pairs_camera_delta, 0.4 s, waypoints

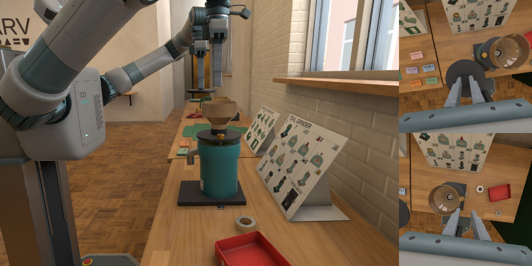R 53 -155 730, 1 97 23, -1 23 -97, 34. L 7 -195 982, 2 97 24, 0 24 -97, 22. Base. Camera 449, -2 -97 -24

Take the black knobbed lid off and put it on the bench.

R: position x=+13 y=+37 z=+36 rotation rx=+0.2 ry=+0.2 rz=-0.4 | L: position x=-33 y=+34 z=+105 rotation rx=+0.3 ry=+0.2 rz=+0.5 grip=-8 | base forward=+0 left=+0 turn_left=+0.0
